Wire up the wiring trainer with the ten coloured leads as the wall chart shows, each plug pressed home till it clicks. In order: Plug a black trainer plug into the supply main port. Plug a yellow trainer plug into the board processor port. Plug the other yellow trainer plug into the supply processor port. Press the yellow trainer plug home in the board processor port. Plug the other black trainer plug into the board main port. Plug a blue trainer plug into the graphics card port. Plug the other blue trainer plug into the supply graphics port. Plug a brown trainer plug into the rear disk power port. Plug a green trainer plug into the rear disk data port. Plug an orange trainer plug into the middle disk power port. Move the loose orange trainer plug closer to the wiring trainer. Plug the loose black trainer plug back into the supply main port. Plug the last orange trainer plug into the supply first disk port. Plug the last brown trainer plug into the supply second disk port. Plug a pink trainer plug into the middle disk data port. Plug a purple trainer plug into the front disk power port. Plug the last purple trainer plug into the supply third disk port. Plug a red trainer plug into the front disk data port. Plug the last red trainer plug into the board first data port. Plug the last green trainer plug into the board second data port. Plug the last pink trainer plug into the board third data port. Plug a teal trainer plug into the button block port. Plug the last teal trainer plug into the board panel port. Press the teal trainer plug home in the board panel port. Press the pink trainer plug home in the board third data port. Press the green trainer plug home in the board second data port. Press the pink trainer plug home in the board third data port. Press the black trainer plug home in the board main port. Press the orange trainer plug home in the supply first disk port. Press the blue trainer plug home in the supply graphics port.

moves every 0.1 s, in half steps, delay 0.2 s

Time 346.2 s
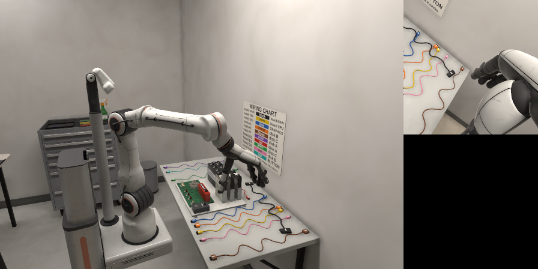C517 R536618470500600500590500543136t521485675i530648677m506649678r482650673l460647646e419562502

hold
Ri499500500m500498500
Ri497500500m500473498r500485502l500497502
Ri494500500m501437479r501441491l502469509
Ri493500499m502423446r502417458l509424494
Rm503446439r503431425l510414454
Rm502478457r502469435l506446436
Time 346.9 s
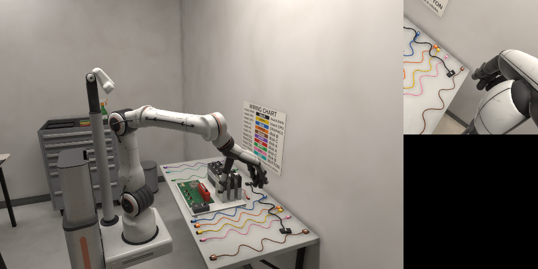C517 R536618470500600500590500543126t521485675i527648677m506616673r482625674l461638650e419562502

Rm501496484l501487452
R500500500m500499491r501500492l499502479
Ri500501500r501500497l501502491
R505500507501500498500t500506501i500496500
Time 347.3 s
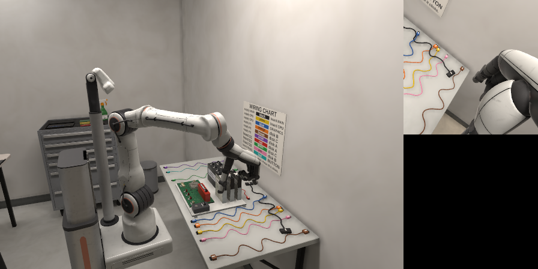C517 R536618470500600499590500543097t521484675i522643678m509562612r485557597l469554593e419562502

R513502513504500495500t500511501i500490500l501500498
R527512524506500492500t500513501i500488500
R538524535510502490500t500513500i500489500
R550538547514504488500t500512500i500488500
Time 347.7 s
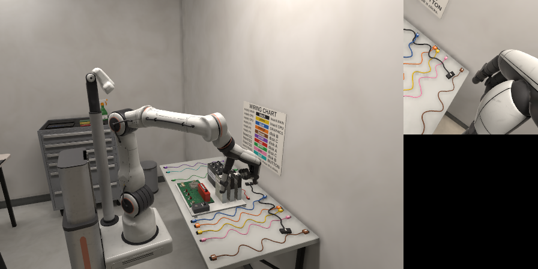C517 R538618472502600501590498543088t522491676i522638678m508562606r486557594l470556585e419562502

R555546554517506488500t500512500i500488500
R559550557519508489500t500513500i500489500
R558552556519510489500t500512500i500488494
R556556558519512489500t500510499i499488488
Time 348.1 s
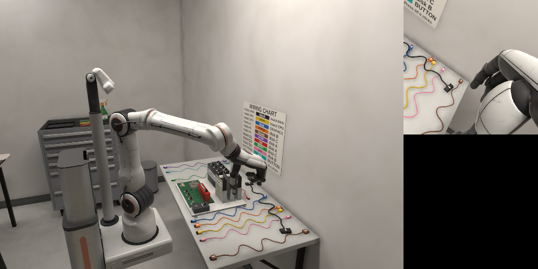C517 R548626482508599510591488540064t522507677i522622678m508562606r486557594l470555585e422562500

R555558559519514492500t500509494i501488481
R555558559517516495500t500510486i502490485
R554558558517516495500t501508484i502490491
R554560558515516497500t500503491i501491497
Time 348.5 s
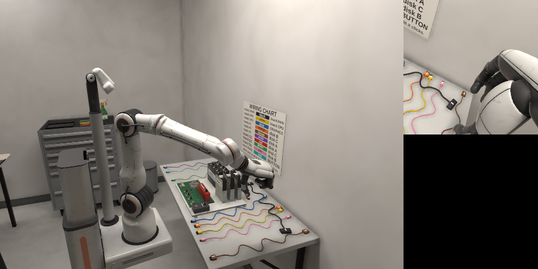C517 R561637495514596523593479531041t522521675i522604665m508562606r486557594l470555585e428562497

R554562558514518498500t501506491
R548560556511518499500t501511494
R541556551510518500500t502511495i500499500
R535544543507516501500t500499502i501497499m500500499
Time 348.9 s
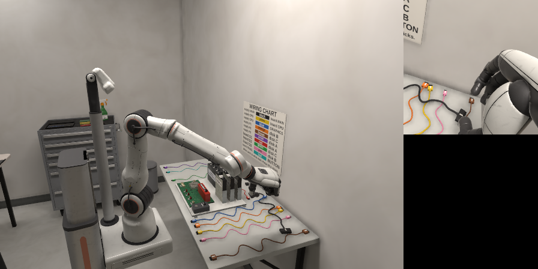C517 R573650508516594531596477518026t522530660i524593656m509562606r486557594l470555585e438562495

R529534534506514499500t501504497i502490496m500500496r500501497l501501497
R520526526504510498500t500500499i500499500m500501500r499500500l501500500
R513518518503508500500t501508496i500496499m500500499r500500498l500500499
R507508511t500501501i498505502m500500503r500500502l500499502
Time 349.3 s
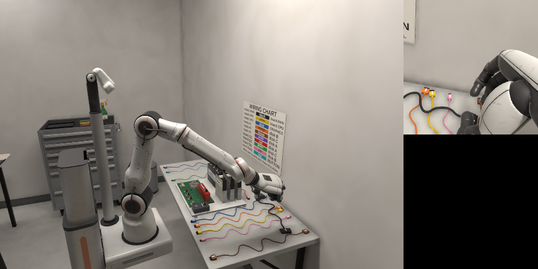C517 R582661517518592535598479506017t524537656i525589655m509561604r486557593l470556584e447564496

Ri499503501l500500501
hold
hold
R500498500
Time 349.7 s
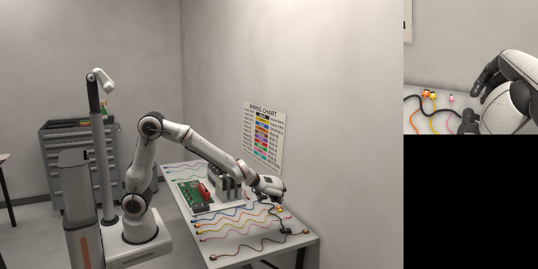C517 R584664520519592535598479502013t524542654i525591656m509561605r486557594l470555585e449564496

hold
hold
R498496499
hold
hold
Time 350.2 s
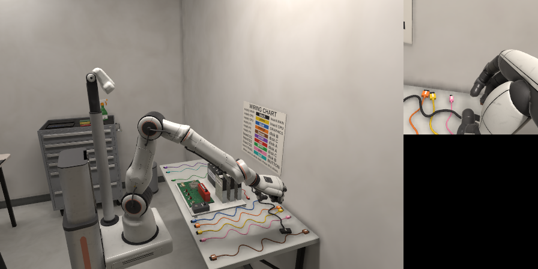C517 R584664520519592535598479502014t524541655i524592656m509561606r486557594l470555585e449564496

hold
hold
R500490500e500492500
R500476500e500478500
R497462500e500464500
